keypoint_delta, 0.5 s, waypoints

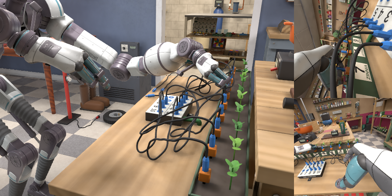R -150 212 662, 39 76 52, 81 -1 -59, 50, tips 21 9 154, 21 106 155, 9 55 93. L 292 309 853, 70 60 -38, 19 36 91, 0, tips 15 -47 130, 28 -69 134, 9 -56 80. Base. Camera 409, 0 37 93, 100 0 0

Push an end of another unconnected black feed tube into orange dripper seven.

R502502499496499503503500498t501500500m500500499 L503519504499499495499498496t514475485i506525482m500501500
